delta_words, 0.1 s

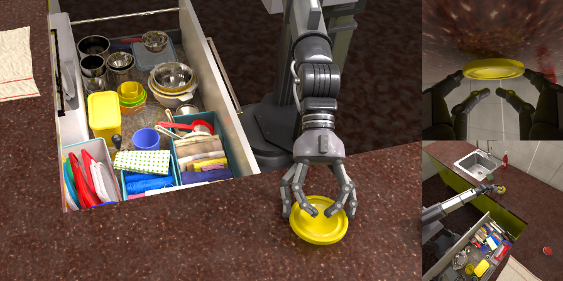R 208 780 518, -2 53 -85, 100 -1 -3, 101, tips 19 -56 146, 18 61 146, -18 13 144, -18 -12 144. Camera 1726, 1 75 66, 100 -1 0

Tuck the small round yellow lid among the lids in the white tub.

R left 35 up 26 away 31 tipnear 7 cw 8 tipright 6 close 15t500511501i500482502m500500500r500500500
